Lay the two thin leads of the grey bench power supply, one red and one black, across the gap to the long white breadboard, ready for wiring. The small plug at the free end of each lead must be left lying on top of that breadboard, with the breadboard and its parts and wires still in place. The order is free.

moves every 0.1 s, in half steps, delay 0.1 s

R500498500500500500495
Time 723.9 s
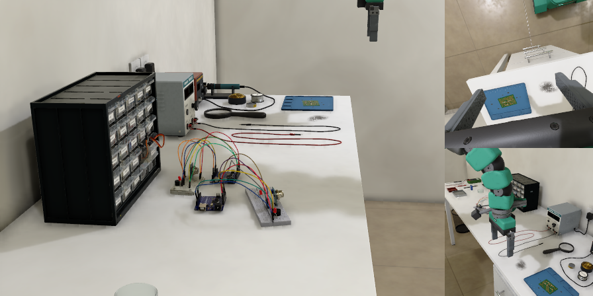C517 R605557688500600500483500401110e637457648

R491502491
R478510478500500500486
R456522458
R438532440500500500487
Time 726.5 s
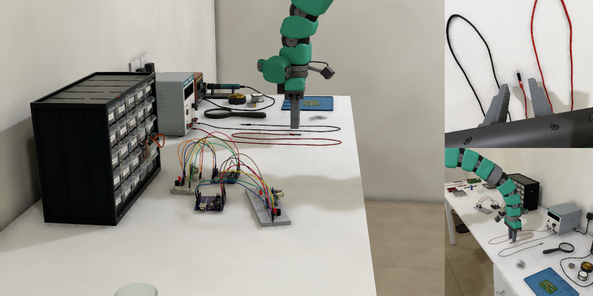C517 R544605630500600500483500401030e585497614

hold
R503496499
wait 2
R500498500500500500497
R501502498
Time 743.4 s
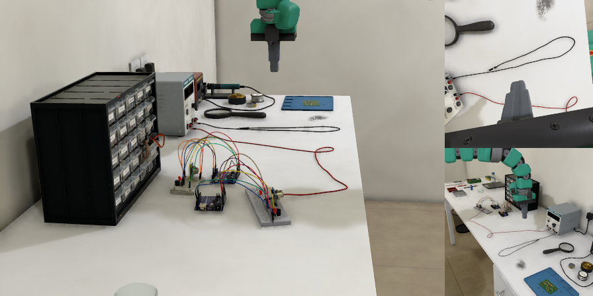C517 R532570640502599513598500479000e582484607

R502520510502470501511
R502536514503452499500
R499544515503438499508
R499554520504430502500
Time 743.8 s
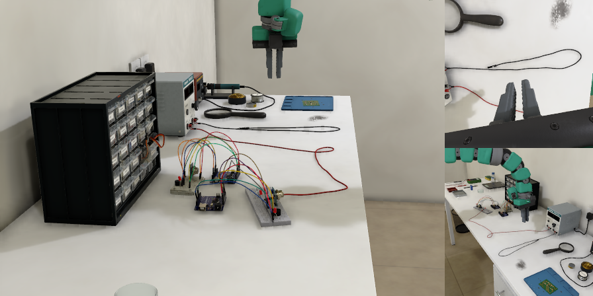C517 R532576642499599515600500505019e582486608

R499554520503426504508
R500562518504424502500
R496568521503428504504
R493576519503438504500
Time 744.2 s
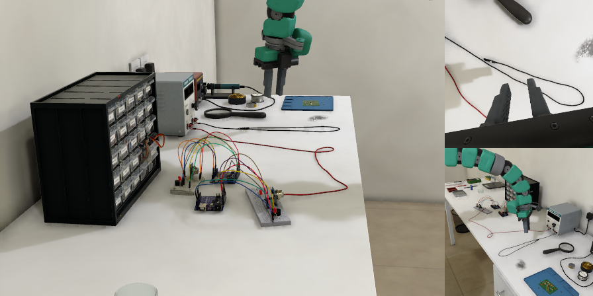C517 R531592647489598514579500562031e584494615

R494580517501450503500
R495566511501468503500
R496542507501486503500
R497516501
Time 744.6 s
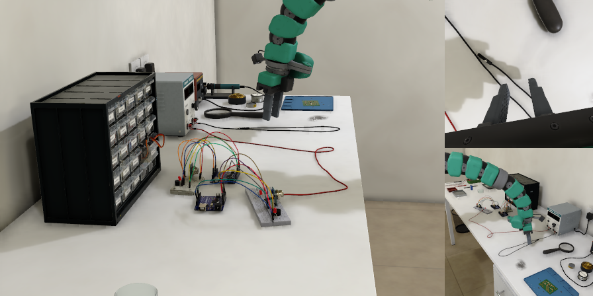C517 R530605650485598511561500579031e583504619

hold
R502498501
hold
hold
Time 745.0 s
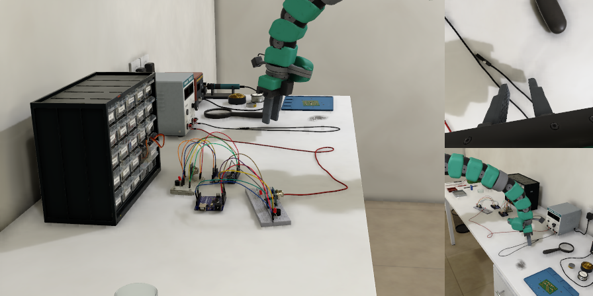C517 R530607650485598511561500579031e583506620

hold
R500498500
R498502499
R498506499
R498506499
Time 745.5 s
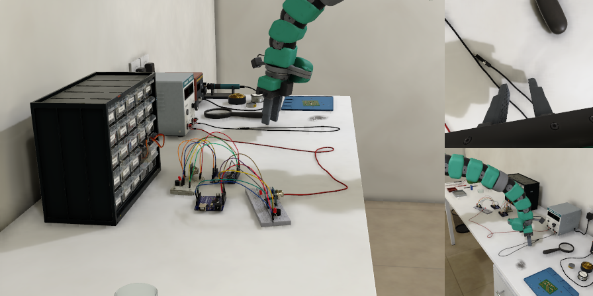C517 R529607650485598511561500579031e583506620

R497506501
R500506500
R500506500
R500506500
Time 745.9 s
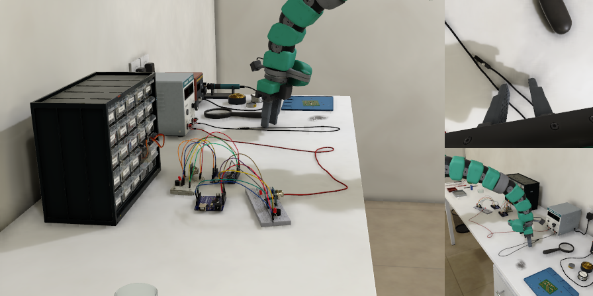C517 R529609650485598511561500579031e582509620

R500506500
R503506499
R502496501
hold
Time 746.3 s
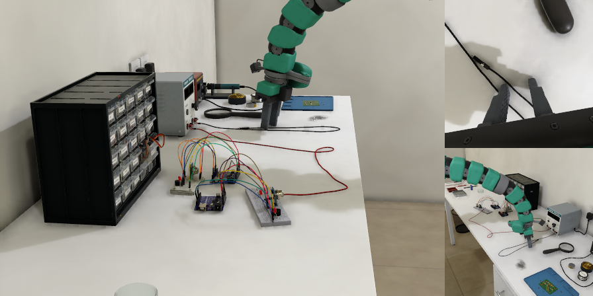C517 R529610650484598512561500579031e582510620

hold
R501498498
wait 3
R498496499
R487496495
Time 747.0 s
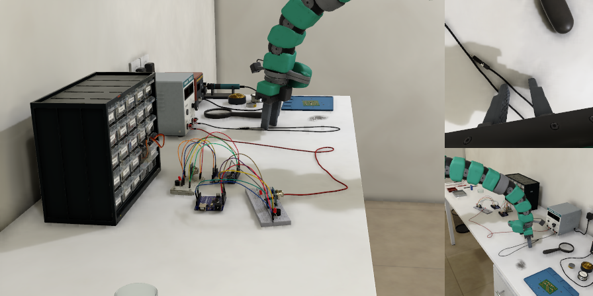C517 R529610650485598512561500579031e582510620

R472496493
R460498491
R455498491
R452498494
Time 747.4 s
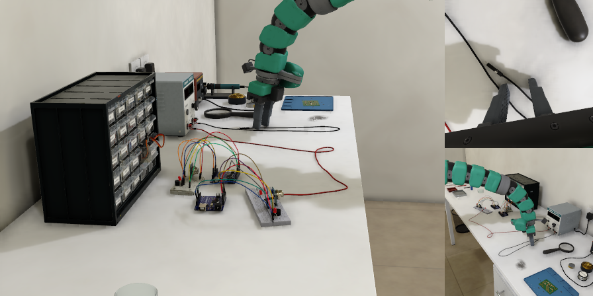C517 R520610649485598511561500579031e578516618

R453498499
R459500502502500501500
R470498503
R484502501
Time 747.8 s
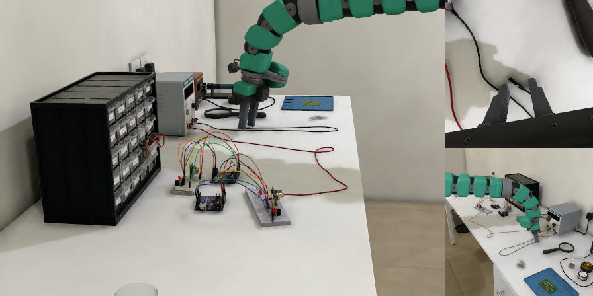C517 R512610648485598512561500580031e575529616

R497500501499502502475
hold
R502500501500500500500
hold
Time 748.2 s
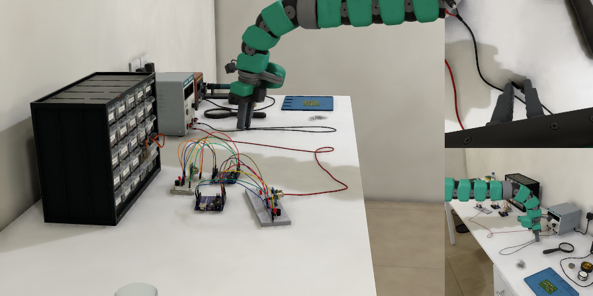C517 R511610648485598511561500579006e575530616

hold
hold
R507480499502508501500
R516456495502518501500
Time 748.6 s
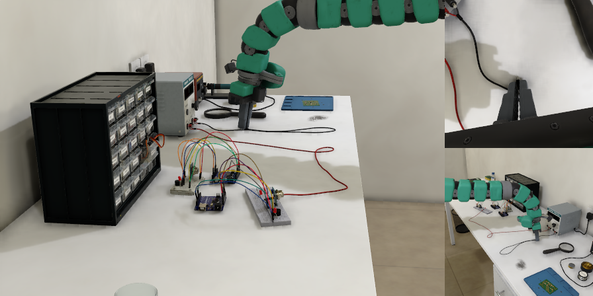C517 R511610648485598511561500579005e575530616

R525426486500532500500
R532412480499546497500
R538404470497560496500
R542404465496570496500
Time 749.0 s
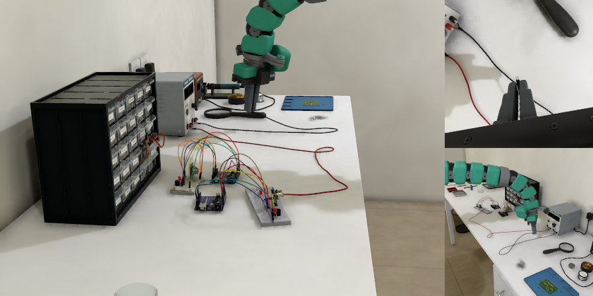C517 R517595645488598515580500559005e575511612

R542414461493576496500
R539422459491578496500
R539428457491578496500
R538428456492578498500
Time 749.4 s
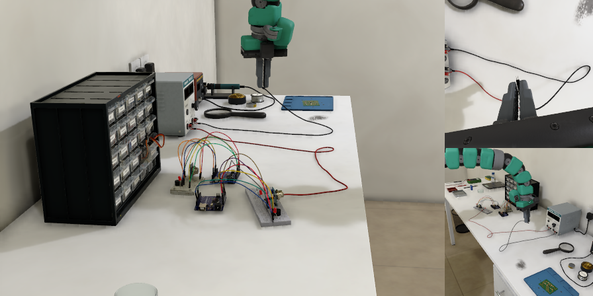C517 R525578637498599513600501508005e578493605

R536430455491578500500
R533432456491578500500
R529436452493578501500
R523442449495578502500
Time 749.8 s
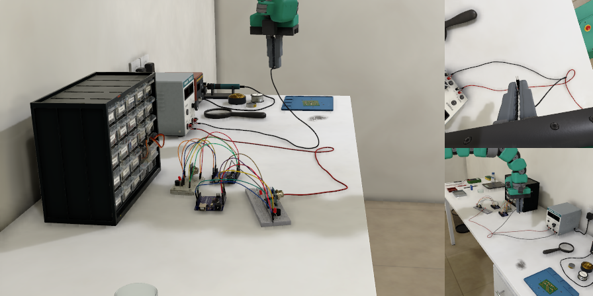C517 R532564627502600507588501453005e582480600

R519446445496578503500
R517452444496576503500
R511458438496576503500
R506458438498578504500
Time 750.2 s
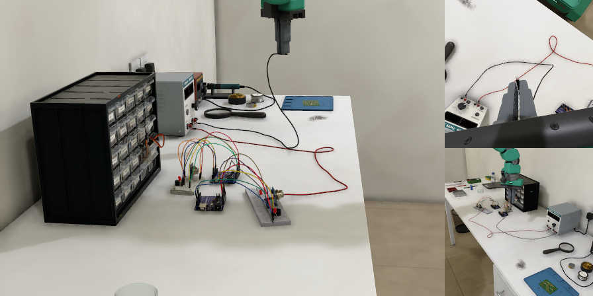C517 R536554615502600502550501413005e588470595

R503466432499578502500
R499470430499576502500
R494476428499576502500e505488454
R491480424499576502500e504496448
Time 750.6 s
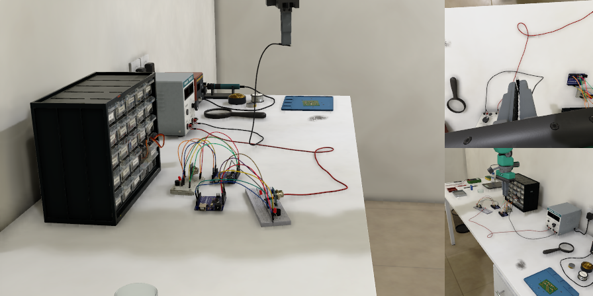C517 R536548601500600500495500400005e591463587

R486486421502578501500
R481488421502578501500
R479492418500576500500
R479496418500576500500
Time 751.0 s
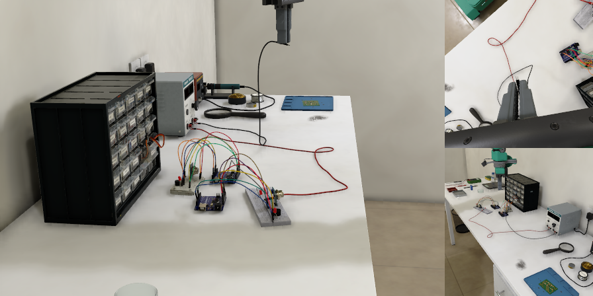C517 R532545582500600500436500423005e589464572

R481504414500576500500
R481510410498576499500
R480522411496576498500
R477540408496578500500e481566421
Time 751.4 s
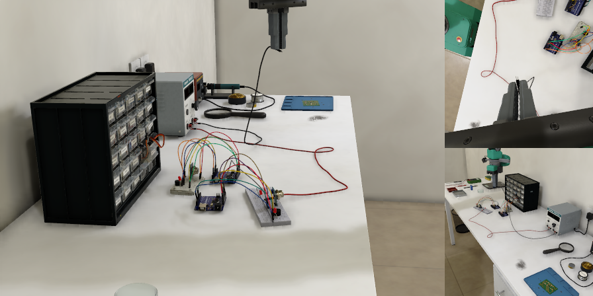C517 R528547565501600499407500463005e587468561

R477556408493572501500
R479578409489566499500
R478594419488556501500
R481606427487544504500
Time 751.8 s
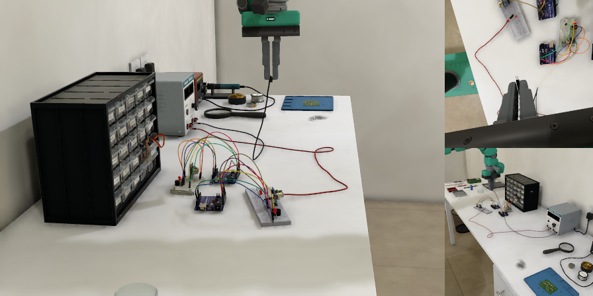C517 R523561546499600492401500513005e583483546

R484604438487534504500
R483600444488528505500
R483592453493522505500
R488582465496514504500
